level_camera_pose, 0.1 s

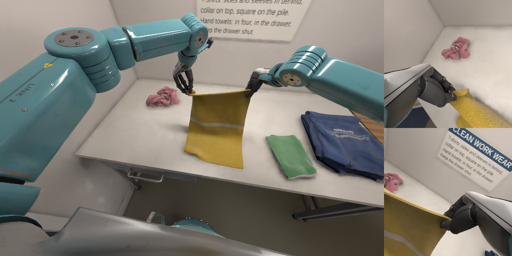R 227 307 443, -17 97 19, 18 -16 97, 0, tips 15 37 125, 21 47 125, 4 48 126. L -19 324 488, 28 95 -15, 81 -32 -49, 0, tips 16 -35 124, 22 -49 125, 5 -48 126. Base. Head 10 50. Camera 1396, 0 77 64, 100 0 0
R557577361483597519518484597000t500500500i500500500m500500500 L495581372528595485581468451000t500500500i500500500m500500500 B500500500 E500500

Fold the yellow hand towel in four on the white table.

R558581365483596521517482597000t505538480i496477488m500486492 L496585376524596489580473446000t504463481i496526486m500513492
